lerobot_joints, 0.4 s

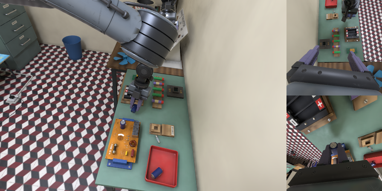R joints 71 12 -120 87 -70 -13 -81, 341 -122 64, -14 -22 -97, 93 -36 -5, 23. L joints 80 57 -98 105 -49 13 -151, 469 173 275, 3 -57 -82, -94 26 -22, 94. Torso joints 587. Base. Camera 331 -593 661, 6 68 -74, 100 2 10
{"right_j1.pos": 70.6, "right_j2.pos": 12.1, "right_j3.pos": -120.1, "right_j4.pos": 87.1, "right_j5.pos": -69.8, "right_j6.pos": -12.6, "right_j7.pos": -80.9, "right_grip.pos": 25, "left_j1.pos": 80.0, "left_j2.pos": 57.0, "left_j3.pos": -97.8, "left_j4.pos": 105.3, "left_j5.pos": -48.8, "left_j6.pos": 12.7, "left_j7.pos": -151.1, "left_grip.pos": 100, "t1.pos": 587.2, "forward.pos": 0.0, "left.pos": 0.0, "turn_left.pos": 0.0}

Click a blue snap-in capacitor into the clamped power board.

{"right_j1.pos": 72.0, "right_j2.pos": 42.2, "right_j3.pos": -119.1, "right_j4.pos": 108.3, "right_j5.pos": -43.1, "right_j6.pos": -14.5, "right_j7.pos": -105.2, "right_grip.pos": 0, "left_j1.pos": 80.1, "left_j2.pos": 57.0, "left_j3.pos": -97.8, "left_j4.pos": 105.3, "left_j5.pos": -48.8, "left_j6.pos": 12.7, "left_j7.pos": -151.0, "left_grip.pos": 100, "t1.pos": 587.2, "forward.pos": -0.1, "left.pos": 0.0, "turn_left.pos": 0.0}
